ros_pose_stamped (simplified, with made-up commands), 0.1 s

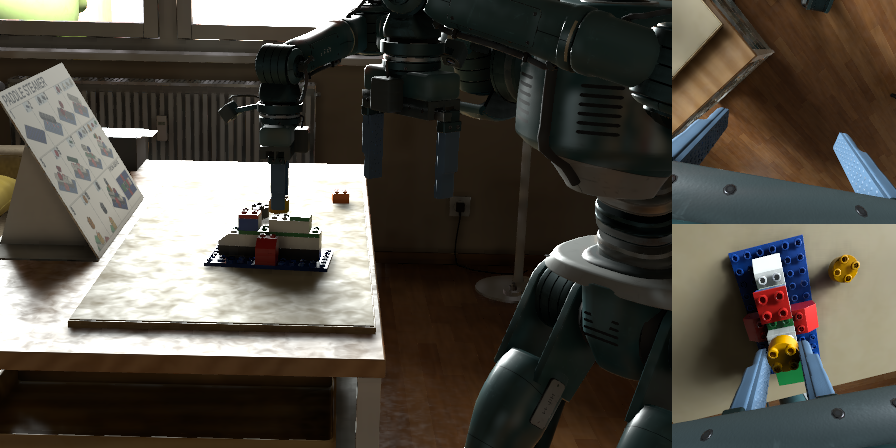R 288 -419 112, 0 1 -100, -67 -74 0, 30. L 444 57 254, 0 0 -100, 0 100 0, 110. Base. Camera 1256 978 520, -59 -77 -25, -79 61 2
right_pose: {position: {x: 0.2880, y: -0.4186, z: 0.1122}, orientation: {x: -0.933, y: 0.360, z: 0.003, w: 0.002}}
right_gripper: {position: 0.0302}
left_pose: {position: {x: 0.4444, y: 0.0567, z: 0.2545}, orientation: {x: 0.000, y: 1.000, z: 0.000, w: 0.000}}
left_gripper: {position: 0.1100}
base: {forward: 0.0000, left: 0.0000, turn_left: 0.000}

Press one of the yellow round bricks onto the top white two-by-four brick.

right_pose: {position: {x: 0.2881, y: -0.4185, z: 0.1058}, orientation: {x: -0.933, y: 0.360, z: 0.002, w: 0.003}}
right_gripper: {position: 0.0000}
